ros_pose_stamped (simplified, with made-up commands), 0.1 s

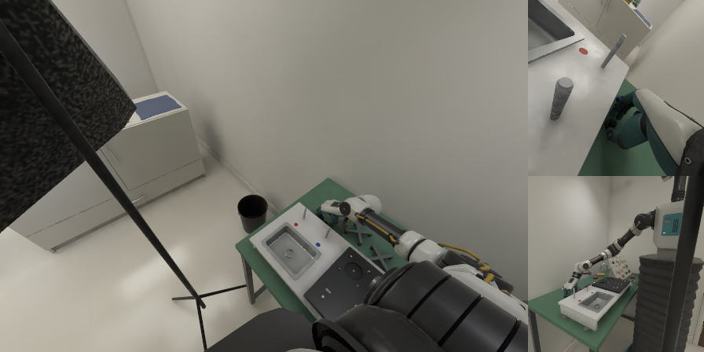R 355 -517 822, 0 0 -100, 98 22 0, 22, tips 16 29 124, 24 65 125, 6 67 125, -10 40 65, -21 39 59. Base. Head -30 44. Camera 61 -48 1568, 62 -36 -70, -50 -87 0
pose: {position: {x: 0.3548, y: -0.5166, z: 0.8224}, orientation: {x: 0.626, y: 0.780, z: -0.001, w: 0.000}}
gripper: {position: 0.0221}
thumb: {thumb_x: 0.0156, thumb_y: 0.0292, thumb_z: 0.1236}
index: {index_x: 0.0236, index_y: 0.0654, index_z: 0.1250}
middle: {middle_x: 0.0060, middle_y: 0.0671, middle_z: 0.1246}
ring: {ring_x: -0.0098, ring_y: 0.0400, ring_z: 0.0654}
little: {little_x: -0.0214, little_y: 0.0388, little_z: 0.0592}
base: {forward: 0.0000, left: 0.0000, turn_left: 0.000}
head: {pan: -0.525, tilt: 0.767}

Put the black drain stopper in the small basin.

pose: {position: {x: 0.3549, y: -0.5166, z: 0.8224}, orientation: {x: 0.626, y: 0.780, z: -0.001, w: 0.000}}
gripper: {position: 0.0115}
thumb: {thumb_x: 0.0156, thumb_y: 0.0350, thumb_z: 0.1222}
index: {index_x: 0.0231, index_y: 0.0623, index_z: 0.1240}
middle: {middle_x: 0.0060, middle_y: 0.0630, middle_z: 0.1246}
ring: {ring_x: -0.0098, ring_y: 0.0400, ring_z: 0.0644}
little: {little_x: -0.0213, little_y: 0.0391, little_z: 0.0573}
base: {forward: -0.0001, left: 0.0001, turn_left: 0.000}
head: {pan: -0.523, tilt: 0.767}
